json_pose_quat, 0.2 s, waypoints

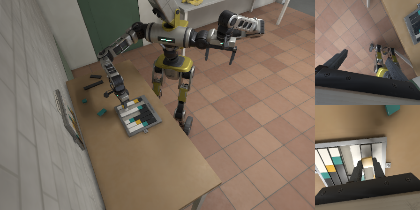R 503 -156 61, 0 0 -100, -55 -84 0, 29. L 301 349 377, 0 0 -100, 0 -100 0, 110. Base. Camera 1160 377 975, -60 -27 -75, -36 93 -5
{"right": {"position": [0.503, -0.156, 0.061], "rotation": [0.001, -0.959, 0.284, 0.001], "gripper": 0.029}, "left": {"position": [0.301, 0.349, 0.377], "rotation": [0.000, 1.000, 0.001, 0.000], "gripper": 0.110}, "base": [0.000, 0.000, 0.000]}

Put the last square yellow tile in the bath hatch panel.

{"right": {"position": [0.506, -0.099, 0.053], "rotation": [0.000, -0.945, 0.327, 0.001], "gripper": 0.019}}
